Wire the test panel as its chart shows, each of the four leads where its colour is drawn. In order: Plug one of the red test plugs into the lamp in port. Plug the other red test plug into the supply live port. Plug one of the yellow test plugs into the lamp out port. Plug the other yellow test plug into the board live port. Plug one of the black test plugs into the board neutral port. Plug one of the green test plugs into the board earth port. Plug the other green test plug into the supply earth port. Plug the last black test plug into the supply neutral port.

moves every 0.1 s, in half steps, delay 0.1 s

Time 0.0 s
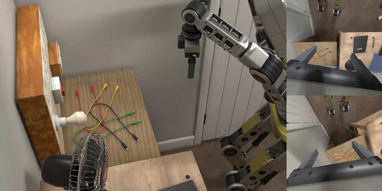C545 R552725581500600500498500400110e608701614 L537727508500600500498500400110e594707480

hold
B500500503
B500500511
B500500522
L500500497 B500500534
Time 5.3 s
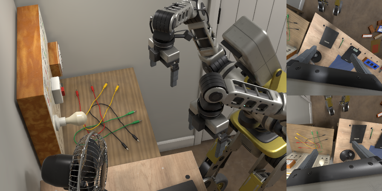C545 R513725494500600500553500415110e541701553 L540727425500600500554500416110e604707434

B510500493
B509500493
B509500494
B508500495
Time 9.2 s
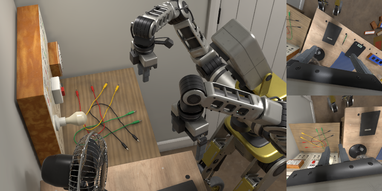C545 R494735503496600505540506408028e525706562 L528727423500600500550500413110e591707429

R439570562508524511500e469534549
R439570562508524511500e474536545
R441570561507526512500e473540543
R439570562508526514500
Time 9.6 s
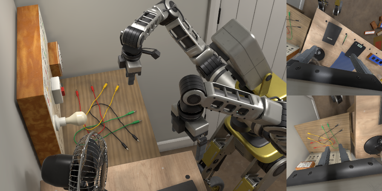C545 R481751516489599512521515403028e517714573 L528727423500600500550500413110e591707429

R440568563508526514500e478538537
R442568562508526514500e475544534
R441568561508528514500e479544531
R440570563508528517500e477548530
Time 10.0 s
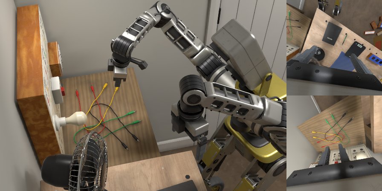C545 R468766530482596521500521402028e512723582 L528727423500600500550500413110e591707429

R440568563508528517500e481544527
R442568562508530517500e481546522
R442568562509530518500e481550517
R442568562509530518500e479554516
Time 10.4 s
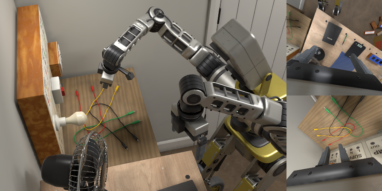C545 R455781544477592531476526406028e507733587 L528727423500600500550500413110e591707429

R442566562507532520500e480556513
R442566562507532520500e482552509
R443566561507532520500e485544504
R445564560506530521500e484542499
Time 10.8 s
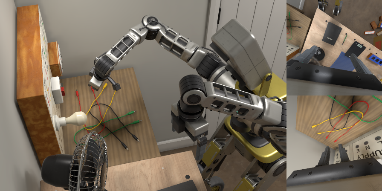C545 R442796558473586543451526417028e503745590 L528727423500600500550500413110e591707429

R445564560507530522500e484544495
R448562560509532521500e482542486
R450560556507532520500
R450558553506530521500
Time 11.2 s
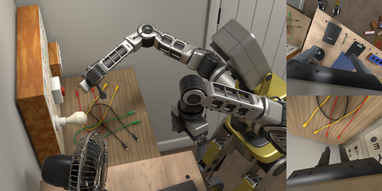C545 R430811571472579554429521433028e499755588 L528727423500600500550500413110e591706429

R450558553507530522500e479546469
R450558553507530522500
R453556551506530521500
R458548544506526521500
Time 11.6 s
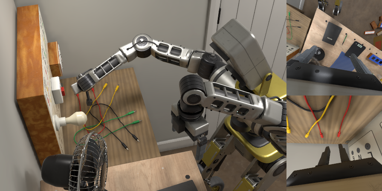C545 R420824584475572565412511453028e494764581 L528727423500600500550500413110e591706429

R465540534505522516500
R474528522503516513500
R483518513502510509500
R491508504
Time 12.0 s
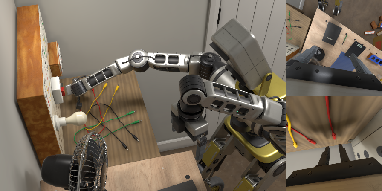C545 R412832592478566572405502470028e491774569 L527727423500600500550500413110e591706429

hold
R499500498
R500500500
hold
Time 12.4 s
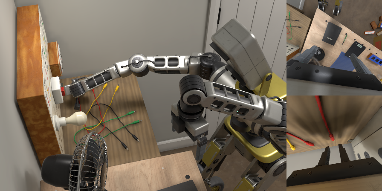C545 R411834593478566572404500471028e491776566 L528727423500600500550500413110e591706429

hold
hold
R503508488
R504516479500502500500
R505522481
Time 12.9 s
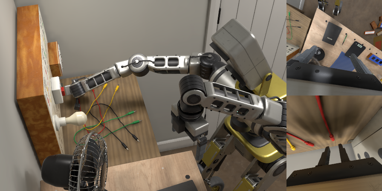C545 R411834592478566572404500471028e491776566 L528727423500600500550500413110e591706429

R503524488
R500522497
R500516503
hold
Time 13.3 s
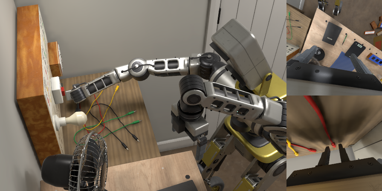C545 R412839589479566573404500472028e491780563 L528727423500600500550500413110e591706429

R500502500
hold
hold
R498500501500500500472
hold
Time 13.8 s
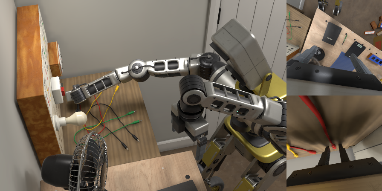C545 R412840589479566573404500472028e491781562 L528727423500600500550500413110e591706429

R500500500
hold
hold
hold
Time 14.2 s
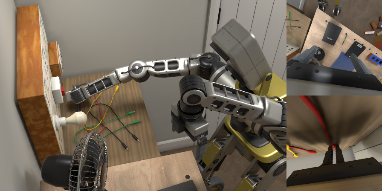C545 R412840589479566573404500472010e491781562 L528727423500600500550500413110e591706429

R500492500
R503482498500498500500
R511470494500490497500
R519462488501484494500e506446564
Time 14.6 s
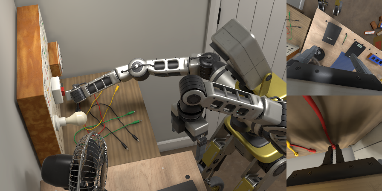C545 R412838589478565572404500471010e491779564 L528727423500600500550500413110e591706429

R527458477504476492500e513442566
R536460462504468489500e517448562
R539462445506466488500e519464551
R539466430507466490500e515484536
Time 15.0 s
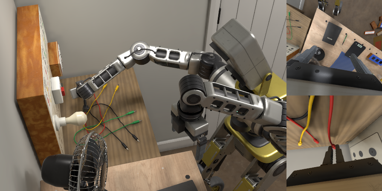C545 R418829584469565569411506455010e494767579 L528727423500600500550500413110e591706429

R536468415507466490500e508482514
R534470406507466490500 Le502498499
R532474400508468491500
R529476397508468491500
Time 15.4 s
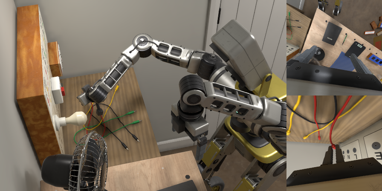C545 R426822567457565563427515434010e495762583 L528727423500600500550500413110e591707429

R525482395508470491500
R523482395508470494500
R521486393508470494500
R519488393508470494500e488488439
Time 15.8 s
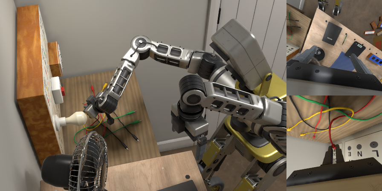C545 R432817544446563556445524420010e493760574 L528727423500600500550500413110e591707429

R515490391509470496500e489490430
R510490392509470496500e493492428
R506494392509468496500e495496428
R500496394510466497500e499498430
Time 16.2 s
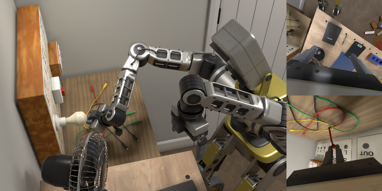C545 R435815520437562547465531412010e491758560 L528727423500600500550500413110e591707429

R495502401512464499500e501504436
R488504411512464499500e504502446
R480508425512464499500
R474510439512464499500
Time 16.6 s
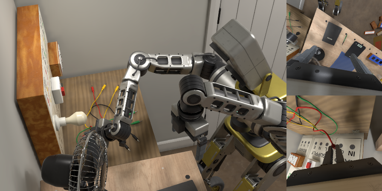C545 R434815499428560534490540409010e491758546 L528727423500600500550500413110e591707429

R469512456511466502500
R469510469511468502500
R474504482508476501500
R484500492504484502500
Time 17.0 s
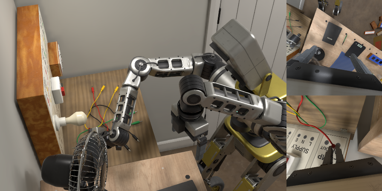C545 R428817488421557520513548413010e491760541 L528727423500600500550500413110e591707429

R492500499
R497500500500498500500
hold
hold
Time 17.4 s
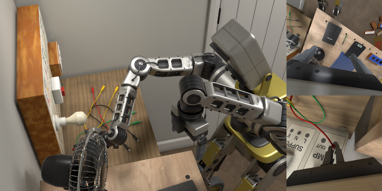C545 R425818487419556515519550415010e491760542 L528727423500600500550500413110e591707429

hold
hold
hold
R492508503
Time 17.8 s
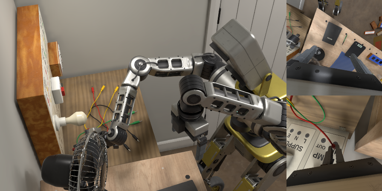C545 R425818487419556515519550415010e491760542 L528727423500600500550500413110e591707429

R485518507
R480524507
R478522507
R480514503
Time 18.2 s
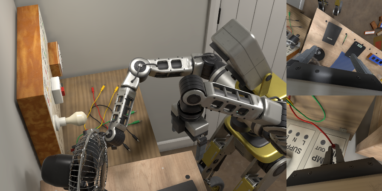C545 R423821488419556516518550415010e491762542 L528727423500600500550500413110e591707429

R482508499
R483502498
R483500498
R485500497
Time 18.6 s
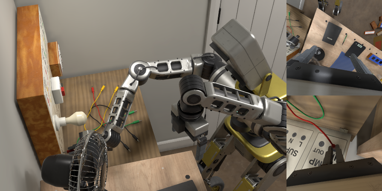C545 R418823488419556516519550415010e491765541 L528727423500600500550500413110e591707429

R486498498
hold
hold
hold
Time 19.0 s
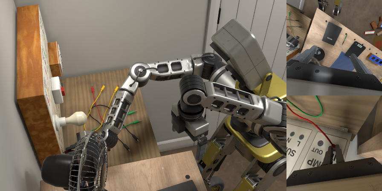C545 R416823488419557516519550415010e491766539 L528727423500600500550500413110e591707429

R487500500
R478500497
R472500496
R466500495e504506482
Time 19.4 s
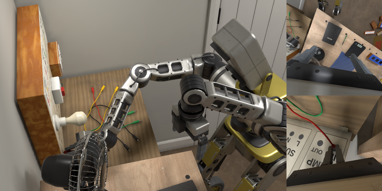C545 R416823488420557516519550415010e491766538 L528727424500600500550500413110e591707429

R472498496500498503500e503500485
hold
R484500499
R496498501
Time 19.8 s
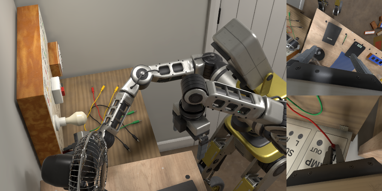C545 R414823487421559517519550416011e492766536 L528727424500600500550500413110e591707429

R498498501
hold
hold
hold
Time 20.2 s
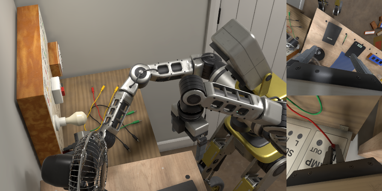C545 R414823487420557516519550415010e491766538 L528727423500600500550500413110e591707429

R497498500501500502518
hold
hold
hold
hold
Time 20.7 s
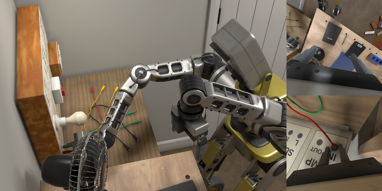C545 R414823487419557516519550416028e492766537 L528727423500600500550500413110e591707429

hold
R507496500
R514492499
R527488502497504500500
R537488509494510499500
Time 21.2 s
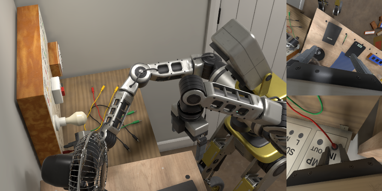C545 R416822487419557516519550416028e491765538 L528727423500600500550500413110e591707429

R543490520494520499500
R544494532492528499500
R544500547489532498500e498486524
R539502564489534498500
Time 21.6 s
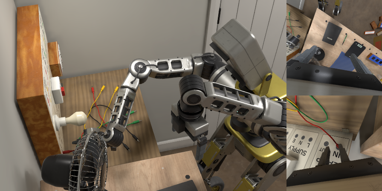C545 R425820491422558524507546412028e491762541 L528727423500600500550500413110e591707429

R535504579490536500500
R532504589488536501500
R528506597488534501500
R525506602490534503500e501498567
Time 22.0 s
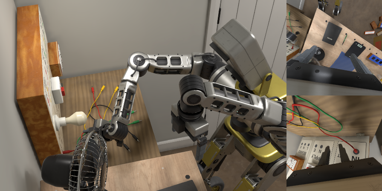C545 R433820508430560538483538409028e490761551 L528727423500600500550500413110e591707429

R520506605492532503500e506492571
R517504608492532503500
R513504609491532504500
R509506607491530504500
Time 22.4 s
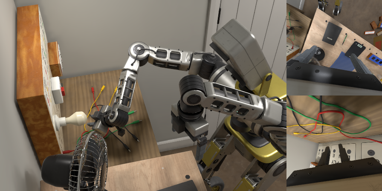C545 R437821531439562550461531413028e491760567 L528727423500600500550500413110e591707429

R507506608491530504500
R506506606491532504500e524506567
R500506606492532506500e524504557
R499506604493534508500e524506552
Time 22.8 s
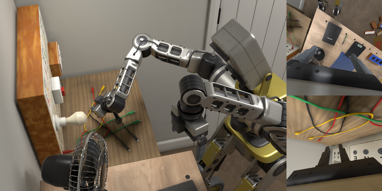C545 R439823554450564558440523423028e496762583 L528727423500600500550500413110e591707429

R494506600493534508500e522506541
R490506593493534508500e518510534
R488506583494536509500e511512522
R483506571494536509500e502510506
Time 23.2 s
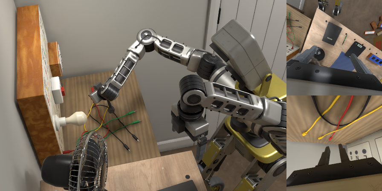C545 R438824576462565566422515440028e501763593 L528727423500600500550500413110e591707429

R480506553494534509500e493506490
R478506537496534511500e486506478
R480510523496532511500e483508471
R485514514496530511500e481512469
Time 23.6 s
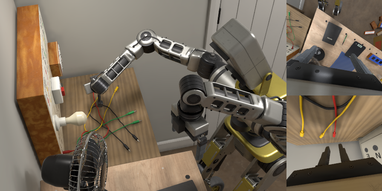C545 R434825589476565572407507463028e500765592 L528727423500600500550500413110e591706428

R492512506499524508500e488508474
R497510502499514506500
R500506500500506503500
hold
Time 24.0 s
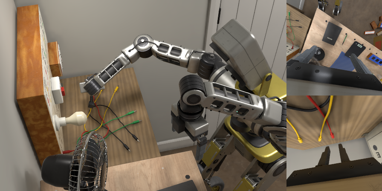C545 R431828591485565574402500480028e497767587 L528727423500600500550500413110e591707429

hold
hold
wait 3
R499512506
R498524511
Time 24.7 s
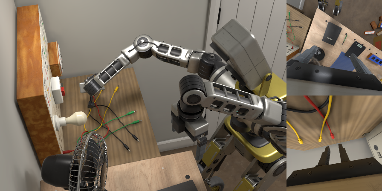C545 R432828591485566574402500481028e497767586 L528727423500600500550500413110e591707429

R498536517
R496540518
R497536515
R497526510
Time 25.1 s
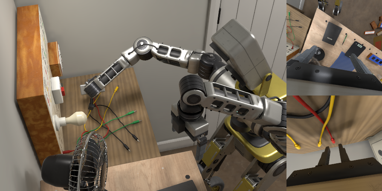C545 R431835594485565574402500481028e496770586 L528727423500600500550500413110e591707429

R499518506500498500500
R500512503
R500506503
R500502500
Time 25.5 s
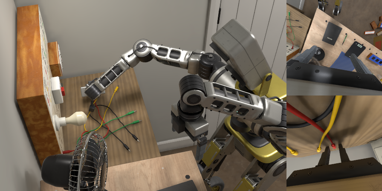C545 R431840596485565574402500480028e496772586 L528727423500600500550500413110e591707429

hold
hold
R500500500500500500472
hold
hold
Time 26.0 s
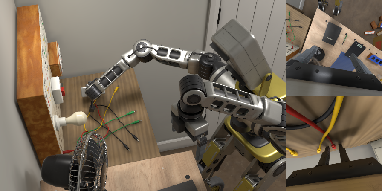C545 R431840596485565574402500480024e496772586 L528727423500600500550500413110e591707429

hold
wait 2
R500492500
R499482498500498500500
R498470494500490500500
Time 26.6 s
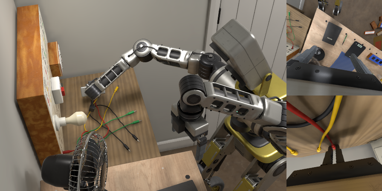C545 R431839595485565574402500480010e496772586 L528727423500600500550500413110e591707429

R500460490500482500500
R498456481500472500500
R495458471500466500500e520476533
R494460459500462500500e518474527
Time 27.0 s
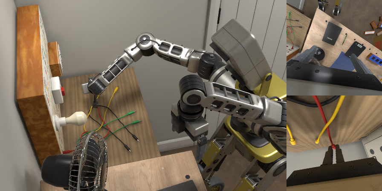C545 R430830592472566570407500464010e499768592 L528727423500600500550500413110e591707429

R493462448500462500500e512484519
R491464439500462500500e510486513
R491468432500462500500
R490470424500462500500
